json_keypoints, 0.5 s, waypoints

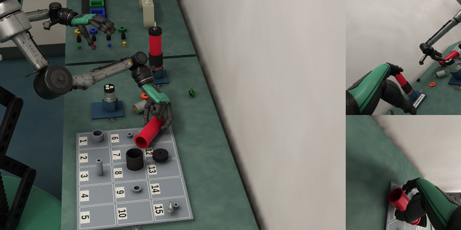R 293 -590 29, -46 -8 -88, 17 -99 0, 50, tips 15 14 124, 24 80 126, 6 79 125, -10 40 66, -21 39 60. L 477 -207 159, 10 -71 -70, -9 70 -71, 96, tips 15 12 123, 21 -106 124, 4 -106 125, -12 -107 122, -28 -104 102. Base. Camera -990 -1535 1184, 68 46 -58, 56 -83 0
{"right": {"points": [348.3, -579.7, 135.2, 286.5, -555.0, 29.3, 298.6, -624.2, 29.4], "thumb": [14.9, 14.2, 124.3], "index": [23.7, 80.0, 125.6], "middle": [6.2, 78.9, 125.5], "ring": [-9.5, 40.3, 65.7], "little": [-21.0, 38.8, 59.7]}, "left": {"points": [464.9, -122.3, 243.6, 471.3, -166.5, 118.0, 482.0, -247.3, 200.6], "thumb": [15.1, 12.0, 123.1], "index": [21.1, -105.7, 124.2], "middle": [4.0, -106.2, 125.3], "ring": [-12.5, -106.9, 121.5], "little": [-28.1, -104.4, 102.2]}, "base": [0.0, 0.0, 0.000]}

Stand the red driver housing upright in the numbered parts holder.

{"right": {"points": [348.0, -579.8, 135.4, 286.9, -558.7, 29.5, 297.7, -620.7, 29.6], "thumb": [15.9, 16.3, 124.5], "index": [23.7, 74.5, 125.6], "middle": [6.2, 75.0, 125.5], "ring": [-9.7, 40.2, 65.3], "little": [-20.8, 39.6, 58.8]}, "left": {"points": [464.9, -122.2, 243.6, 471.3, -166.5, 118.1, 481.9, -247.3, 200.7]}, "base": [0.1, 0.1, 0.000]}
